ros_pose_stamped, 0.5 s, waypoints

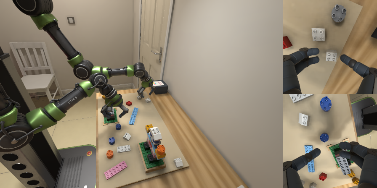R 406 -69 90, -3 0 -100, -97 24 3, 42, tips 0 -30 130, 12 29 131, -12 29 130. L 651 160 53, -1 0 -100, 96 27 -1, 48, tips 0 33 129, 12 -32 131, -12 -32 130. Base. Camera 409 -617 601, 21 81 -55, 97 -22 5
right_pose: {position: {x: 0.4060, y: -0.0692, z: 0.0903}, orientation: {x: 0.618, y: -0.786, z: -0.010, w: 0.010}}
right_gripper: {position: 0.0425}
right_thumb: {thumb_x: 0.0000, thumb_y: -0.0303, thumb_z: 0.1296}
right_index: {index_x: 0.0115, index_y: 0.0293, index_z: 0.1309}
right_middle: {middle_x: -0.0115, middle_y: 0.0293, middle_z: 0.1305}
left_pose: {position: {x: 0.6507, y: 0.1599, z: 0.0527}, orientation: {x: -0.602, y: -0.798, z: 0.002, w: 0.003}}
left_gripper: {position: 0.0477}
left_thumb: {thumb_x: 0.0000, thumb_y: 0.0329, thumb_z: 0.1293}
left_index: {index_x: 0.0115, index_y: -0.0321, index_z: 0.1308}
left_middle: {middle_x: -0.0115, middle_y: -0.0317, middle_z: 0.1304}
base: {forward: 0.0000, left: 0.0000, turn_left: 0.000}

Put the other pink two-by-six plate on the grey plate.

right_pose: {position: {x: 0.3974, y: -0.2381, z: 0.0638}, orientation: {x: 0.346, y: -0.938, z: -0.014, w: 0.016}}
right_gripper: {position: 0.0422}
right_thumb: {thumb_x: 0.0000, thumb_y: -0.0304, thumb_z: 0.1295}
right_index: {index_x: 0.0115, index_y: 0.0294, index_z: 0.1308}
right_middle: {middle_x: -0.0115, middle_y: 0.0294, middle_z: 0.1304}
left_pose: {position: {x: 0.6624, y: 0.1419, z: 0.0499}, orientation: {x: -0.603, y: -0.798, z: 0.002, w: 0.000}}
left_gripper: {position: 0.0479}
left_thumb: {thumb_x: 0.0000, thumb_y: 0.0328, thumb_z: 0.1294}
left_index: {index_x: 0.0115, index_y: -0.0316, index_z: 0.1301}
left_middle: {middle_x: -0.0115, middle_y: -0.0316, middle_z: 0.1304}
base: {forward: 0.0001, left: 0.0001, turn_left: 0.000}
